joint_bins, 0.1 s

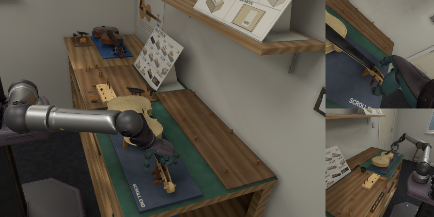R joints 88 75 89 54 -55 67 -37, 480 -512 107, 1 -1 -100, 100 2 1, 70, tips 15 5 124, 23 89 126, 6 90 126, -10 40 66, -21 39 60. Torso joints 577. Base. Camera 169 -1175 775, 36 78 -52, 92 -37 8

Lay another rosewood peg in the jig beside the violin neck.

128 128 128 128 128 128 128 187 128 128 128 128 128 128 128 128 128 128 128 128 128 128 128 128 128 128 128
